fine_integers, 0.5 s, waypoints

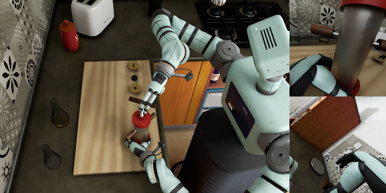R 449 -16 1210, 40 31 -86, 58 65 50, 67, tips 11 -1 104, 18 78 105, 3 78 105. L 467 -50 946, -35 -76 -54, -91 42 -1, 71, tips 15 6 105, 18 -77 105, 4 -79 106. Base. Camera 595 449 1868, -17 -60 -78, -97 22 4
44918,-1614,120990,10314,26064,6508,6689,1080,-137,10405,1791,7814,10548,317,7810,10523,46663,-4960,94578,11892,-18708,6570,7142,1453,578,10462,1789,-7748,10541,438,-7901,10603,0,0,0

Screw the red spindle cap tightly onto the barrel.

51487,-303,120899,10323,26131,6370,6403,1430,221,10492,1786,7835,10545,319,7771,10523,46727,-4947,94141,11907,-18678,6516,5635,1191,-3622,10363,1723,-4848,10156,248,-6319,10399,0,-8,-1
